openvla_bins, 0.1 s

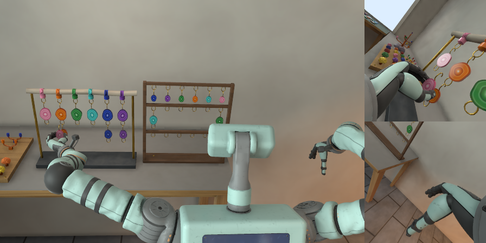R 490 154 1230, -6 88 46, -8 -47 88, 81, tips 13 -10 103, 18 89 104, 3 90 105. L -512 55 1419, -7 -47 88, 100 2 9, 27, tips 12 -20 104, 17 -59 105, 3 -60 105. Base. Camera 1707, 6 -88 -47

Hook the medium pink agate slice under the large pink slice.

128 128 128 128 128 128 255 128 128 128 128 128 128 128 128 128 115 128 130 128 128 128 39 128 128 128 128 128 128 128 128 128 128 128 128
